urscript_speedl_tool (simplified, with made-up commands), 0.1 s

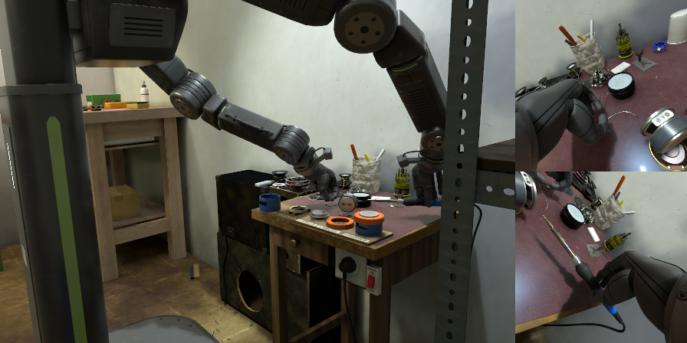R 375 256 899, 18 98 6, 3 -7 100, 11, tips 13 27 105, 18 50 106, 4 49 106, -10 45 103, -24 45 92. L 185 281 1008, 30 95 -11, -49 6 -87, 1, tips 15 -30 90, 15 -50 92, 5 -37 59, -9 -35 53, -18 -32 48. Base. Camera 858, -1 19 98, 100 4 0

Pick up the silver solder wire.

right: speedl(in_tool([0.000, 0.000, 0.000, 0.00, 0.00, 0.00]), a=5)
right: rq_move(255)
right: set_thumb([0.000, 0.000, 0.000])
right: set_index([0.000, 0.000, 0.000])
right: set_middle([0.000, 0.000, 0.000])
right: set_ring([0.000, 0.000, 0.000])
right: set_little([0.000, 0.000, 0.000])
left: speedl(in_tool([-0.010, 0.005, 0.026, -0.14, 0.00, -0.09]), a=5)
left: rq_move(240)
left: set_thumb([0.000, 0.000, 0.000])
left: set_index([0.000, 0.000, 0.000])
left: set_middle([0.000, 0.000, 0.000])
left: set_ring([0.000, 0.000, 0.000])
left: set_little([-0.002, -0.004, 0.013])
set_base([0.000, 0.000, 0.00])
